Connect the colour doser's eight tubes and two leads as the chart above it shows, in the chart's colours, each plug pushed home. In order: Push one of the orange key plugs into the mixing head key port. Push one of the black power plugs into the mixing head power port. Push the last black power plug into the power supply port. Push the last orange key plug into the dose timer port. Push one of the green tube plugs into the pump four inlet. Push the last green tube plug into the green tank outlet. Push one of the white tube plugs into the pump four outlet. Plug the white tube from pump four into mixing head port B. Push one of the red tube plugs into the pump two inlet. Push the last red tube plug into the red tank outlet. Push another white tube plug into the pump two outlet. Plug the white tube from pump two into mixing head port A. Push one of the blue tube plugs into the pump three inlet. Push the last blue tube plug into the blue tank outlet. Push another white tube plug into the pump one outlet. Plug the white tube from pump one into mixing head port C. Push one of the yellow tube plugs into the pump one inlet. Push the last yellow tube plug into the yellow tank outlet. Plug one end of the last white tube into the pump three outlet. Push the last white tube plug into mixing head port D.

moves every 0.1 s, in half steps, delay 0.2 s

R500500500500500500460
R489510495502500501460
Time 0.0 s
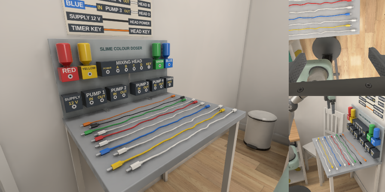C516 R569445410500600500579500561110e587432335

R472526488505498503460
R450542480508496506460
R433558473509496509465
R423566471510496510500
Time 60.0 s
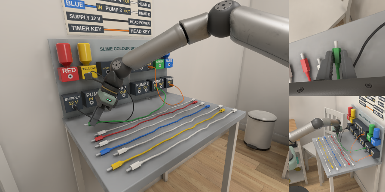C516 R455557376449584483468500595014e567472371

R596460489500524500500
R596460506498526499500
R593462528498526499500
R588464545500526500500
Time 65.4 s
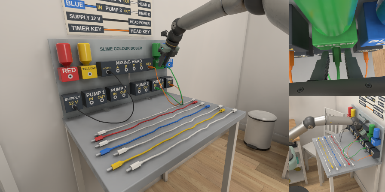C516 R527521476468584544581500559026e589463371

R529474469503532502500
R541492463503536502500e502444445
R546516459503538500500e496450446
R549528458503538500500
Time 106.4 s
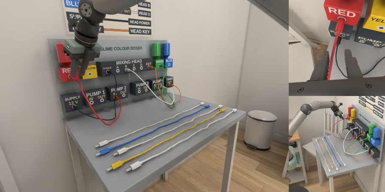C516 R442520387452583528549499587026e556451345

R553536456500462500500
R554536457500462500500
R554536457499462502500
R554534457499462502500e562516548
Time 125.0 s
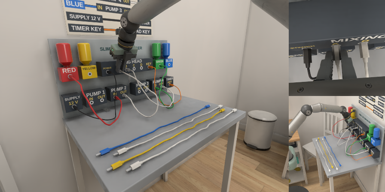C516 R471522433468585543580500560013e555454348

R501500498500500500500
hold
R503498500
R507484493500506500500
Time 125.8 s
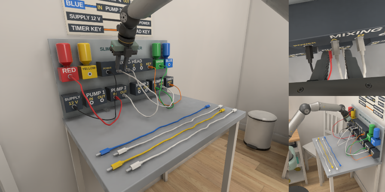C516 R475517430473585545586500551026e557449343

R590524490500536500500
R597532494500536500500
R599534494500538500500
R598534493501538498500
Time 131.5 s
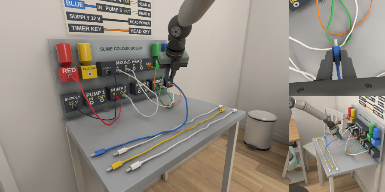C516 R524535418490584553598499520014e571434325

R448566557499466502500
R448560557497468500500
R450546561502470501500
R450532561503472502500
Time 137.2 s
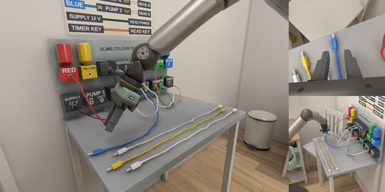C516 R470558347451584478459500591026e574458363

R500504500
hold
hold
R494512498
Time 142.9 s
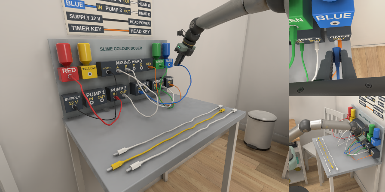C516 R549522479467584543579500561014e605464372

R473504532
R479500527
R483498525502500501500
R484500523
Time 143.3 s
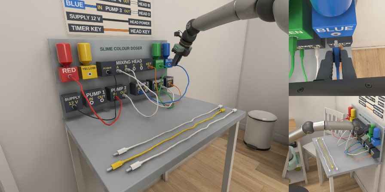C516 R545522485466584542578500562014e599472377

R482500522
R482500522
hold
hold
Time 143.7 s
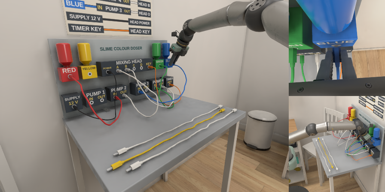C516 R542522489466584542578501562014e593478381

R495500507
R501500498
R502500497
hold
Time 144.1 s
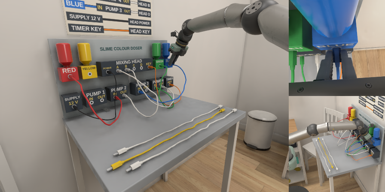C516 R542522489466584542578500562013e595476380

hold
R501500498500500500513
hold
hold
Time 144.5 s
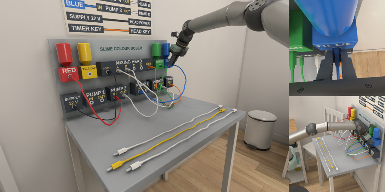C516 R542522489466583543579500562018e596475379

hold
R501496498500498500500
R508480489500494500500
R513466475500488500500
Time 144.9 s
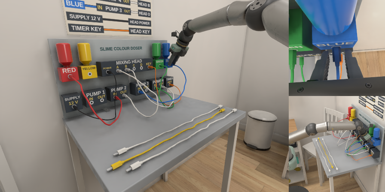C516 R542522489466583543578500562026e596475379

R502472445500478500500
R484490418500472500500e558446462
R472506405500470500500
R464518402500470500500
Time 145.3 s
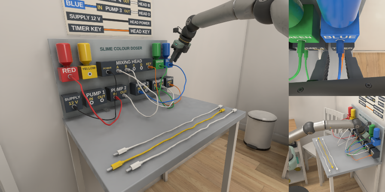C516 R543517480461583539570500571026e605466373

R458524400499472502500
R461524399499472502500
R461524399499470502500
R459524401499470502500
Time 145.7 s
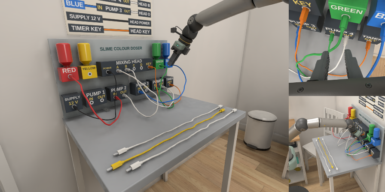C516 R535520458453583530553500585026e613457365

R461526402500472500500
R459524401500472500500
R461524399499472502500e519496491
R462524400499472502500
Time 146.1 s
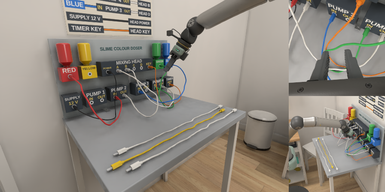C516 R526526436447583519533499594026e616453360

R461524402499472502500
R459524401499470502500
R461524402499470502500
R461524402500472500500
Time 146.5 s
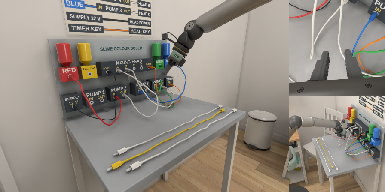C516 R517531413443582507512500599026e619452359

R459524401500472500500
R461524402499472502500
R461524402499472502500
R459524401500472500500
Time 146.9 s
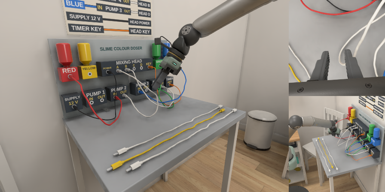C516 R508537391443582494490500599026e616453360

R461524402500472500500
R463524403497472500500
R463528403497472500500
R461534409499472502500
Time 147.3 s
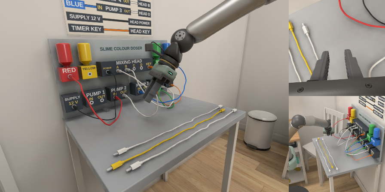C516 R499542369445582482469500595026e609454363

R463550423499472502500
R468562444500472500500
R478562465500478500500
R485550482500484500500
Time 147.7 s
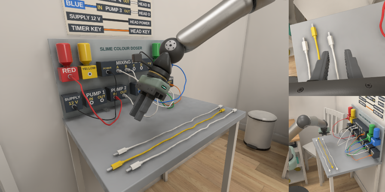C516 R491552351450581470449500586026e597461370

R493528495
R498510499
hold
hold
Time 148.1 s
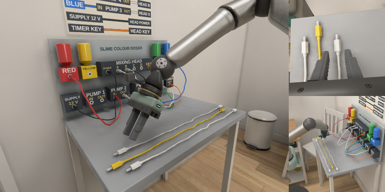C516 R488561348453581465441500580026e592466373

R492510497
R484522491
R481530489
R481530489
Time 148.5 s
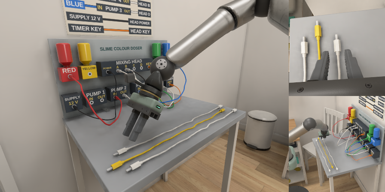C516 R487562347453581465441500580026e590467374

R485528490
R488522489
R495512494
hold
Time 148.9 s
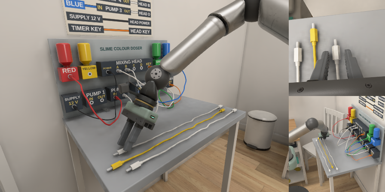C516 R483569344453581465441501580026e583470375

R500500500
R500500500500500500474
hold
R500500500
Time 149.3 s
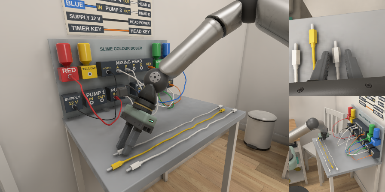C516 R482570344453581465441500581026e583470375

hold
R500492500500504500500
R503474502500512500500
R505458506500522500500
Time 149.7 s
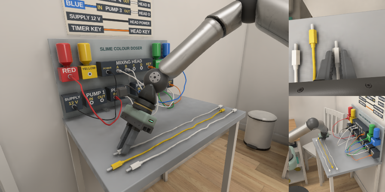C516 R482569344453581465441501581014e583469374

R505446511500530500500
R506444523500534500500
R507452542500536500500
R507460556500536500500
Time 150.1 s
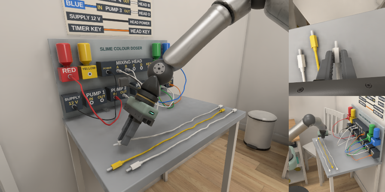C516 R483560346447581475457500590014e587456364

R507464563500536500500
R501470564502538501500
R494478564500538500500
R485484563500538500500
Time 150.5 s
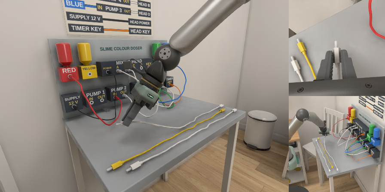C516 R485551359442581490484500599014e590447355

R478494563500538500500
R469500561501538498500
R462506561501538496500
R459508559500538493500
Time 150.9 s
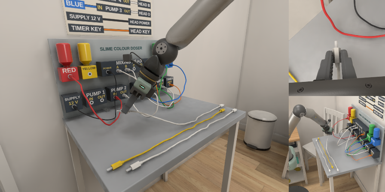C516 R481548373442581507514501599014e580443347

R459510559499538492500
R459510559499538492500
R460512560499538494500
R460512557501536498500
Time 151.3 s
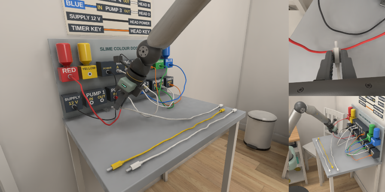C516 R472550386450584522541501591014e562445340

R464510555503536502500
R468510553507534505500
R472510551507530507500
R475508543505526506500
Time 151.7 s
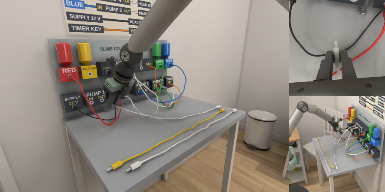C516 R464552399458584535565500576014e546451334

R478506538505522503500
R484506526503516500500
R495504511
hold
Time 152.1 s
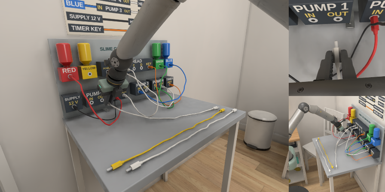C516 R458554408463581546578500563014e537457331

hold
hold
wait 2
R489502516498500499500
R477502533
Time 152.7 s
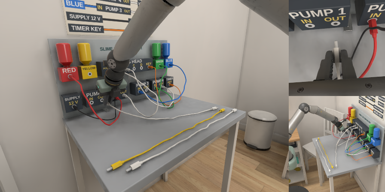C516 R458554409464581546579500561014e537458331

R475502536498498499500e497528539
R479500530
R483500525
R483500520
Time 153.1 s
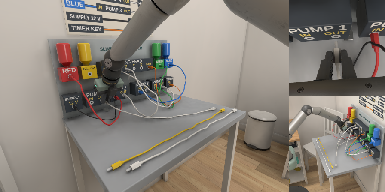C516 R454554416465582545579500562014e535463338

R483502525
R484502523
R485502521
R491502513
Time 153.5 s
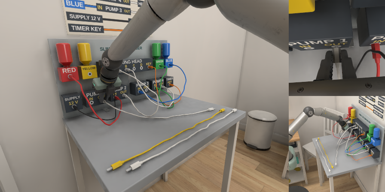C516 R451554419465583544578500562014e534467341

R497502505
R501502498
R504502498
R504500498500500500500
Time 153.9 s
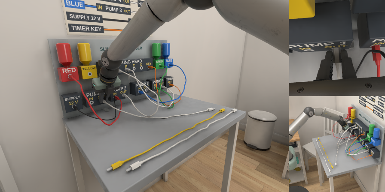C516 R451554419464582545578500562014e534466341

hold
hold
R503500500500502500512
hold
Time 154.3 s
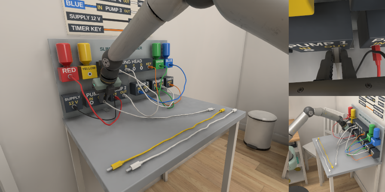C516 R451554419464582545578500562014e535466341

hold
R500500497
hold
R507484490500506500500
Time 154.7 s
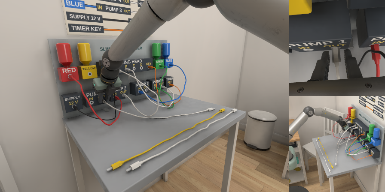C516 R451554419464582545579500562026e535466340

R517464480498516499500
R530448460498526499500
R545444443501532498500
R554442433501536498500
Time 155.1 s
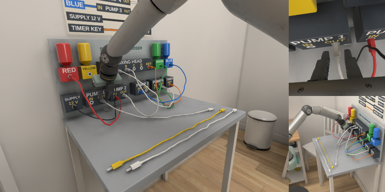C516 R455547414470582548585501552026e535460332

R558446431498540499500
R565456438498540499500
R572464450498540499500
R581478468498540499500
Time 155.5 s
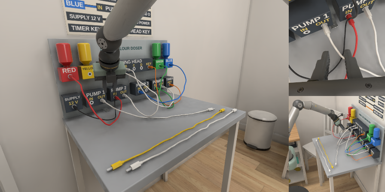C516 R468536399484582555596501526026e538449312

R588492486500540497500
R597504502500538497500
R600512514498538499500
R604516522498540499500
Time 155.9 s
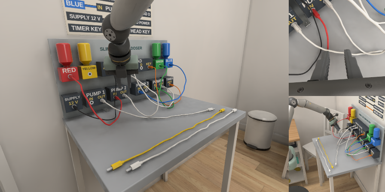C516 R487533395501583556600500497026e542444304

R605518524498540499500
R605518524500538500500
R606518523500538500500
R604518522498538499500
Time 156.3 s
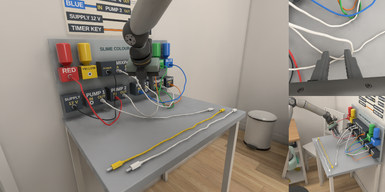C516 R510537400518583553595501467026e544443304

R605518524498538499500
R604518526500538500500
R605518524500538500500
R603518523498538499500
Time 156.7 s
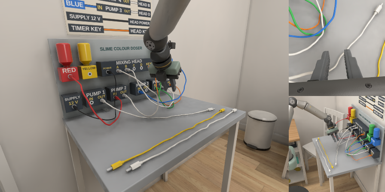C516 R534541405532584545581501441026e544443308

R603518523498538499500
R599520523500538500500
R594526522500538500500
R577540522500536500500
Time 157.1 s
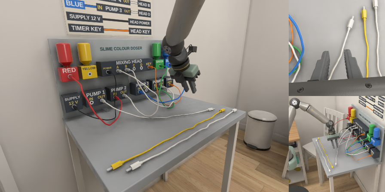C516 R557545410544584533560500420026e543446317

R561554521500534500500
R540558516500530500500
R522554510500522500500
R508536506500512500500
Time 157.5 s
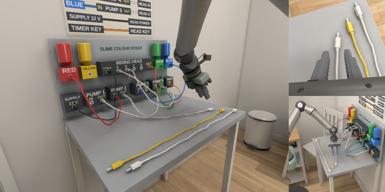C516 R571556415551584520537500407026e539454329

hold
hold
hold
R505512503
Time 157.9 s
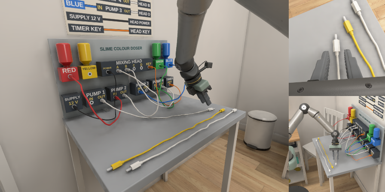C516 R572560415552584517532500405026e537458332

R511526505
R515532506
R518532505
R517528507
